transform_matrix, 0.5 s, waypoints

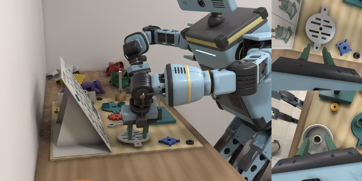R 362 -242 65, -16 40 -90, 93 36 0, 50. L 600 310 57, -7 -42 -91, -99 15 0, 40. Base. Camera 1023 1486 536, -33 -91 -25, -94 34 -1
right matrix: -0.324 0.933 -0.156 0.362 0.844 0.360 0.398 -0.242 0.427 -0.003 -0.904 0.065; gripper: 0.050
left matrix: -0.135 -0.989 -0.068 0.600 -0.897 0.151 -0.416 0.310 0.421 0.004 -0.907 0.057; gripper: 0.040
base: 0.000 0.000 0.000

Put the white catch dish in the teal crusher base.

right matrix: -0.325 0.933 -0.154 0.362 0.847 0.359 0.391 -0.243 0.420 -0.003 -0.907 0.032
left matrix: -0.135 -0.989 -0.068 0.600 -0.897 0.151 -0.416 0.310 0.421 0.005 -0.907 0.057
base: 0.000 0.000 0.001
